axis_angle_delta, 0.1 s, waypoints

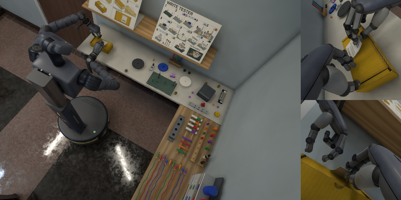R 552 37 877, 88 1 -47, 47 0 88, 0, tips 15 42 124, 24 53 125, 6 53 125, -10 43 56, -22 42 51. L 599 121 881, 12 -5 -99, -3 100 -5, 28, tips 15 -25 125, 23 -69 125, 6 -69 125, -10 -40 66, -22 -39 59. Base. Camera -409 -750 2324, 42 9 -90, 44 -89 12

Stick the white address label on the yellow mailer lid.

right position: 0.0 0.0 0.0; rotation: -0.11 0.12 -0.99 0.8; thumb: 0.1 1.1 -0.4; index: -0.1 -0.5 -0.2; middle: 0.0 -0.6 -0.3; ring: 0.0 0.0 0.0; little: 0.1 0.0 0.0
left position: 0.1 -0.2 0.0; rotation: 0.42 0.16 0.89 0.5; gripper: 2.8; thumb: 0.0 0.0 0.0; index: 0.0 0.0 0.0; middle: 0.0 0.0 0.0; ring: 0.0 0.0 0.1; little: 0.0 0.0 -0.1
base: 0.0 0.0 0.1
